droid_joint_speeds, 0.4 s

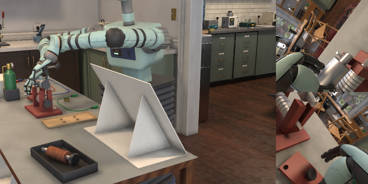R joints 60 69 -58 119 67 -85 97, 507 -220 59, 0 0 -100, 100 -4 0, 78, tips 12 -6 104, 18 85 106, 3 85 105. L joints 103 24 -83 77 84 -85 89, 585 -47 136, 4 14 -99, -97 25 0, 31, tips 15 -16 105, 21 -59 105, 4 -61 105. Torso joints 212. Base. Camera 1456 1317 496, -73 -64 -25, -66 75 0

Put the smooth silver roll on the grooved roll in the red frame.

[0.00, 0.00, 0.00, 0.00, 0.00, 0.00, 0.00, 0.04, 0.000, 0.000, 0.000, 0.000, 0.000, 0.000, 0.000, 0.000, 0.000, -0.08, 0.00, -0.01, 0.01, -0.09, 0.09, 0.02, 0.80, 0.000, 0.000, 0.000, 0.000, 0.000, 0.000, 0.000, 0.000, 0.000, 0.000, 0.000, 0.000, 0.000]
